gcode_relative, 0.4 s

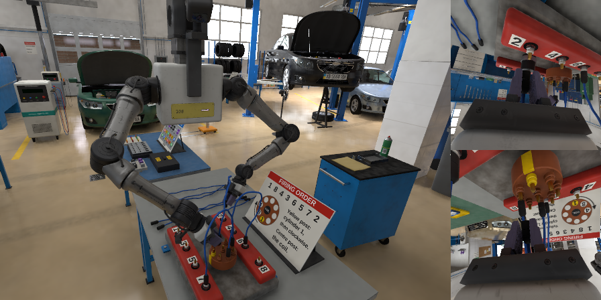R 530 -43 214, 8 64 -77, -99 13 0, 17. L 264 121 171, 24 -59 -77, 92 38 0, 17. Base. Camera 1182 -300 849, -85 37 -37, 38 92 4

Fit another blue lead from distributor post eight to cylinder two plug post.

T1 G91 G1 X6.0 Y3.7 Z-27.3 A0.3 B0.1 C0.1 S0.0
T2 G91 G1 X11.9 Y-13.3 Z-18.7 A0.0 B0.0 C0.0 S0.0
